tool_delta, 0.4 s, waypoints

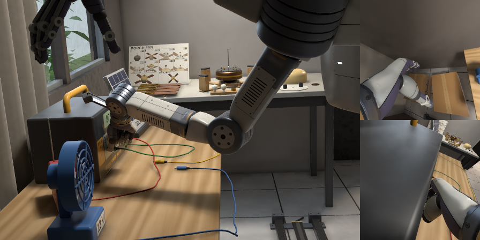R -238 436 1460, -31 95 4, 12 0 99, 0, tips 17 38 106, 18 59 109, 7 45 63, -10 43 56, -22 42 51. L -163 65 782, 0 100 0, 89 0 45, 96, tips 15 12 123, 21 -106 124, 4 -106 125, -13 -107 122, -28 -104 102. Base. Camera 502, -2 23 97, 100 7 0

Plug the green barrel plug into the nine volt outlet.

R500501500500500500500t500497500i500501500m500500500r500500500l501500500 L500501500 B500500499
